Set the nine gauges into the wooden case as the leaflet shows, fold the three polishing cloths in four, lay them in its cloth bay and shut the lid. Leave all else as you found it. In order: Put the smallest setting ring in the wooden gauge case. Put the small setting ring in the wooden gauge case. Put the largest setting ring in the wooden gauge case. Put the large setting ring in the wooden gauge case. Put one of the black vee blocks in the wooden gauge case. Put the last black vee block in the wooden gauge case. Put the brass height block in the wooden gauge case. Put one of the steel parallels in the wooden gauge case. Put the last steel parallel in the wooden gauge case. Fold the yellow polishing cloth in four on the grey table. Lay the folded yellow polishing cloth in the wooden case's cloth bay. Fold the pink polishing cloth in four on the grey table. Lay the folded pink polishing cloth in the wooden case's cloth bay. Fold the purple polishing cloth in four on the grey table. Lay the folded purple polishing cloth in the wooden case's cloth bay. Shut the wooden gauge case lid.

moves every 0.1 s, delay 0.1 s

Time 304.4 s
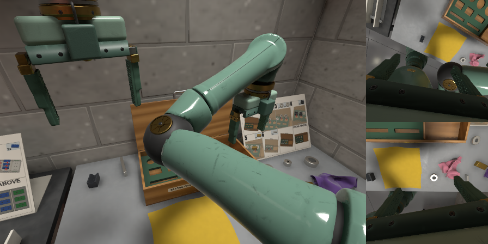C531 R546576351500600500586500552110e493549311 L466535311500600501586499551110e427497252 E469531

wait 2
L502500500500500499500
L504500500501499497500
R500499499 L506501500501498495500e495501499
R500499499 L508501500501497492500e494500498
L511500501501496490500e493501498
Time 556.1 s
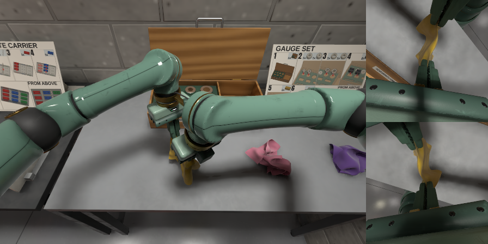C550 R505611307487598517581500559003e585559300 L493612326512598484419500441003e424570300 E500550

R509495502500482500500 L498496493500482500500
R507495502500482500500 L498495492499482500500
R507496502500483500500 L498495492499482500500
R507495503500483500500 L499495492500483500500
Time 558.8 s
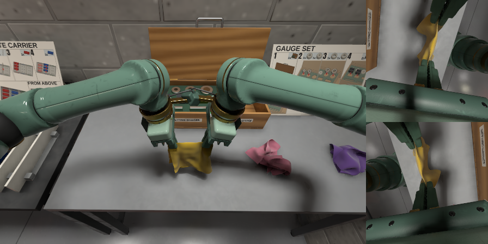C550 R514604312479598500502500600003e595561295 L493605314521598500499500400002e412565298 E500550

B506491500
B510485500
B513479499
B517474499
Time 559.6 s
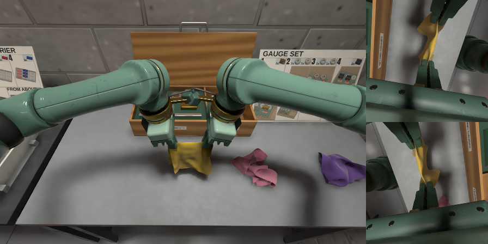C550 R514605312479598500502500600003e595561295 L493605314521598500499500400002e412565298 E500550

B527459499
B527459499
B527460499
B526461499
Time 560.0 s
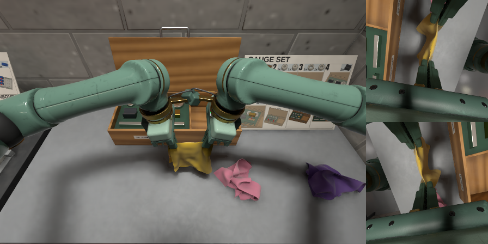C550 R514604312479598500502500600003e595561295 L493605314521598500499500400002e412565299 E500550

B523464499
B520469499
B518473499
B514479499
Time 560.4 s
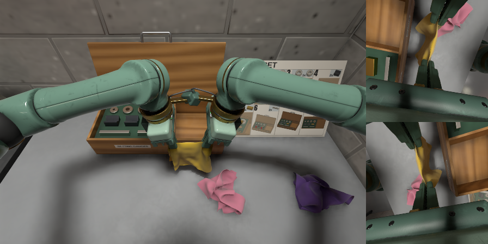C550 R514604312479598500502500600003e595561295 L493605314521598500499500400002e412565298 E500550

B510485500
B506491500
hold
hold
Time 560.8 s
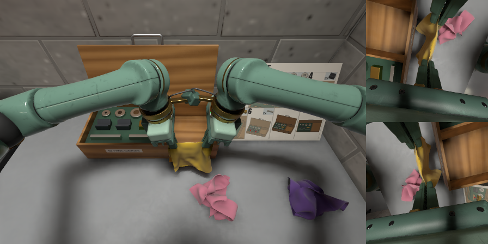C550 R514605312479598500502500600003e595561295 L493605314521598500499500400002e412565298 E500550

hold
hold
R501500500
hold
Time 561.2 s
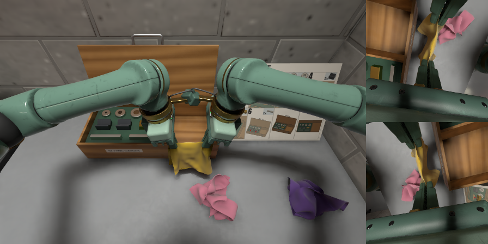C550 R514605312479598500502500600003e595561294 L493605314521598500499500400002e412565298 E500550

hold
hold
hold
hold
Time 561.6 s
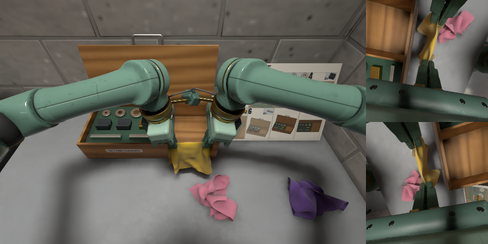C550 R514605312479598500502500600003e595561294 L493605314521598500499500400002e412565298 E500550

hold
hold
hold
R501507506501500500500 L501507506501500500500
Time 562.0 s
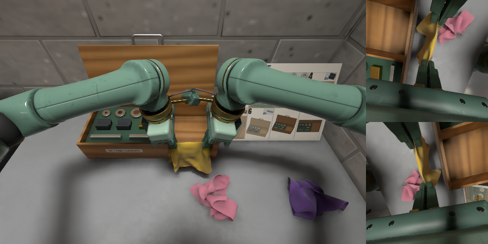C550 R514605312479598500502500600003e595561295 L493605314521598500499500400002e412565299 E500550

R502514513502499500500 L502514513502500500500
R502518517502499500500 L502518517503499500500
R502518518503499500500 L502518517503499500500
R502516517503499500500 L501516516503499500500
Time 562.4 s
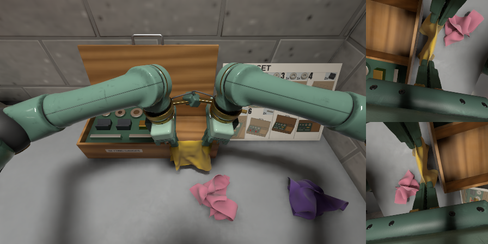C550 R514611319479598503500497600003e594565293 L494612320521598503499503400002e414569297 E500550

R502515516 L501514516503500500500
R502512517502500500500 L501512518
R501510518 L501510519
R500507519 L500507519
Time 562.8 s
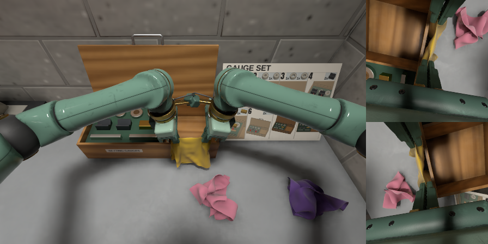C550 R515617326479598505500495600003e593569293 L495617328521598504499505400002e417572297 E500550

R500506519 L500506519
R500506519 L500507519
R500508517 L500508517
R501511515 L500511515
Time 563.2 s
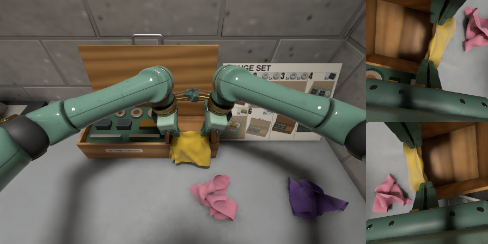C550 R515620334479598505500495600003e589570294 L495620336521598504499505400002e420573298 E500550

R501514513 L500514513
R500516511 L500516511
R500517510 L500517510
R500517509 L500517510
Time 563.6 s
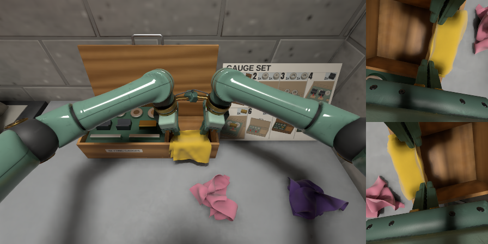C550 R515627339479598505500495600003e586573294 L495627341521598504499505400002e424576297 E500550

R500517509 L500516509
R500516509 L500515510
R500515509 L500515510
R500514509 L500514509
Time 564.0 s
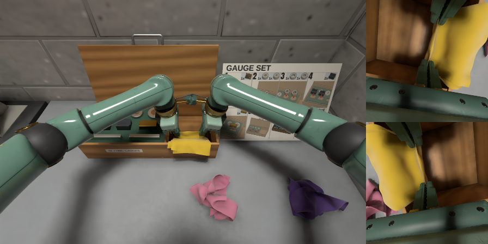C550 R515634343479598505500495600003e582576294 L495634345521598504499505400002e427578296 E500550

R500513510 L499513509501499500500
R500512510 L500512511
R500512511 L500512512
R500510513 L500510514
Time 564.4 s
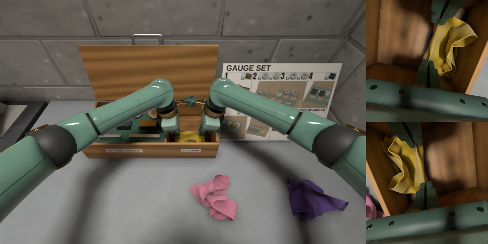C550 R515639348479598505500495600003e578578294 L495640350521598505500505400002e432579296 E500550

R501508515 L500508515
R500506517 L500506517
R500506518 L500505519
R500506518 L500505520
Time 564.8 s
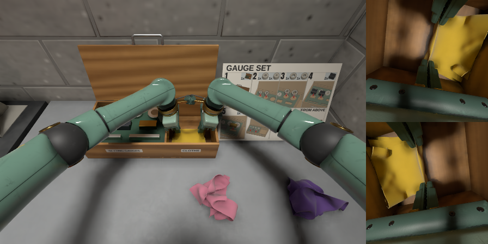C550 R515643355479598505500495600003e571578296 L495643357521598505500505400002e439578298 E500550

R500505517 L500505518
R500502511 L500503511
hold
hold
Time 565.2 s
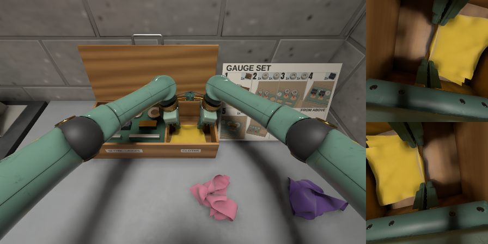C550 R515644360479598505500495600003e565576297 L495645361521598505500505400002e446575298 E500550

R500500499
hold
hold
hold
R500500502500500500519 L499499502500500500519
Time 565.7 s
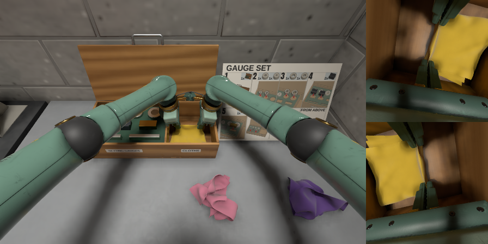C550 R515644360479598505500495600003e566576297 L495645361521598505500505400002e446575298 E500550

R500500504 L499499505
R500499506 L500499507
R500498506 L501498507
R500492504 L500492504
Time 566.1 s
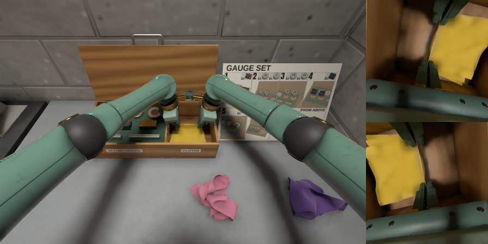C550 R515644362479598505500495600008e563575298 L495644364521598505500505400002e450573299 E500550

R500485502 L500486502
R500481501 L499482501
R500480500 L500480500
R500475497 L500474497
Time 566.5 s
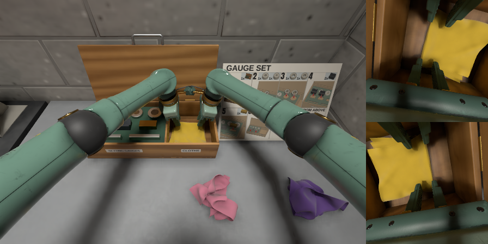C550 R515638363479598505500495600022e565573299 L495639365521598505500505400021e447572300 E500550

R499467494 L500468493
R500463492 L499464491
R500465490 L499465489
R504471484 L494472482
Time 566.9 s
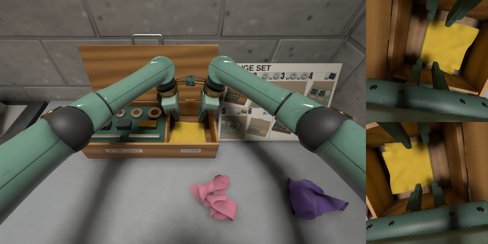C550 R515625360479598506500494600022e572569300 L495626362521598506500506400021e438570301 E500550

R508478475 L488479474
R510482469 L484483469
R509484470 L484484469
R506490481 L490491479
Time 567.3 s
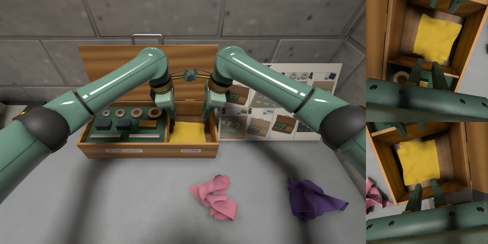C550 R518616351479598506500494600022e584568297 L490616352521598506500507400021e423571299 E500550

hold
hold
hold
hold
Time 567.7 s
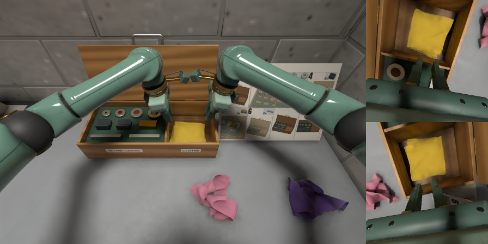C550 R519615347479598505500495600022e585568297 L488615349521598505500506400021e422571299 E500550

hold
L500499499
L500498500
hold
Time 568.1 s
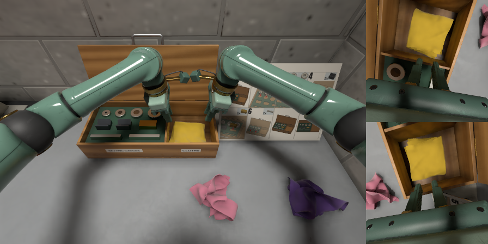C550 R519615347479598505500495600022e585568297 L488615349521598505500505400021e422571299 E500550

L500499499
hold
hold
B497501500
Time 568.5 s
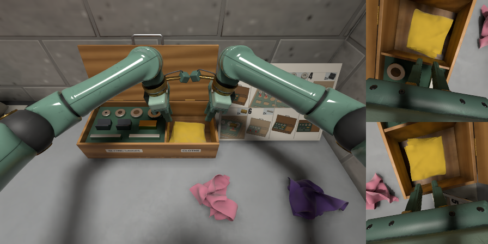C550 R519615347479598505500495600022e585568297 L488615349521598505500505400021e422571299 E500550

B489506500
R500499498 B478513501
B468519502
B460523502
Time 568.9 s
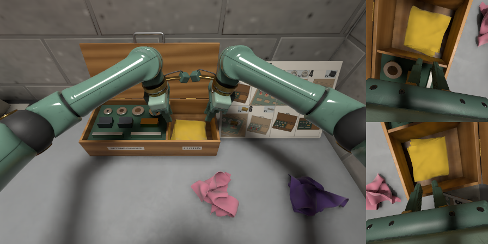C550 R519615347479598505500495600022e585568296 L488615349521598505500505400021e421571299 E500550

B455526502
B455526502
B458524502
B463521501
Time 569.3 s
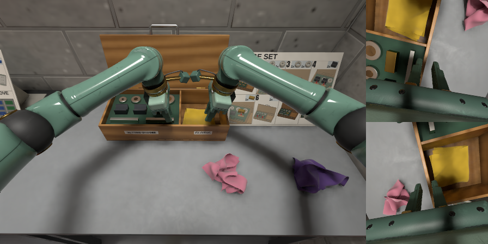C550 R519615347479598505500495600022e584568295 L488615349521598505500506400021e421571297 E500550

B471516501
B483510501
hold
hold
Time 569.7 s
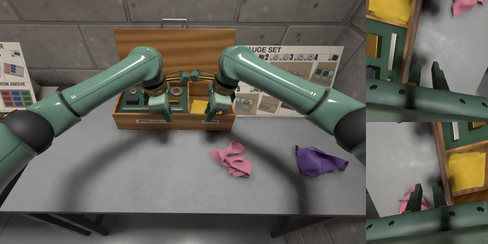C550 R519615348479598505500495600022e586568298 L488615349521598506500506400021e422571300 E500550

hold
hold
hold
hold
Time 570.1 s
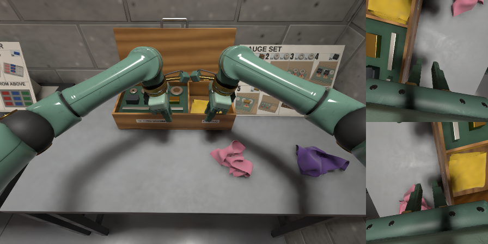C550 R519615347479598505500495600022e585568297 L488615349521598505500505400021e422571299 E500550

hold
hold
hold
R512502496499507498513 L500504491499495503510
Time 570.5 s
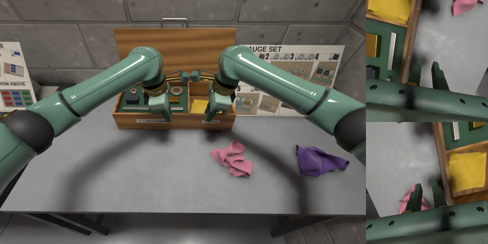C550 R519615347479598505500495600022e585568297 L488615349521598505500505400021e422571299 E500550

R525506494498514497500 L500509483498490505500
R532508492497517496500 L500512479497488507500
R531507491497517496500 L500511479497489507500
R530507491497517496500 L500511479497489507500
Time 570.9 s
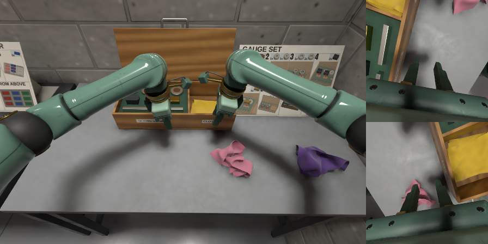C550 R529617345484599506519497598035e593567293 L488619342513599505513503401031e421571299 E500550

R530508492497517496500 L500511479497488507500
R530507492496517496500 L500511479496488507500
R530507492496517495500 L500510480497489506500
R531507492497517495500 L500507487498493504500
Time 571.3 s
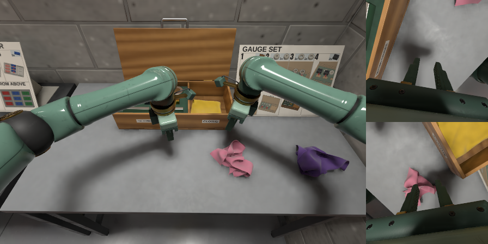C550 R542621342491600504543500590035e601566289 L488623334502600502530501404031e422571299 E500550

R530507491497516496500
R531507491497517496500
R528507492497516496500
R518504495498510497500
